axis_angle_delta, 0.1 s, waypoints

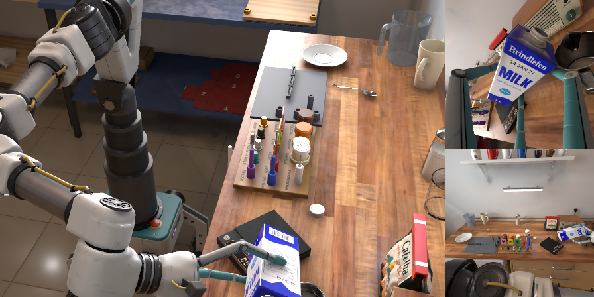R 543 -691 1030, 81 39 -44, -32 -32 -89, 78, tips 0 -53 199, 34 22 199, -35 24 199. Base. Camera 582 -1231 1770, -16 76 -63, 98 21 0

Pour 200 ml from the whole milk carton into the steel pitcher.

position: 0.0 0.0 0.1; rotation: 0.88 0.42 -0.24 0.8; gripper: 6.3; thumb: 0.0 2.4 -0.2; index: -0.5 -1.8 -0.2; middle: 0.4 -1.9 -0.2
base: 0.0 0.0 0.0
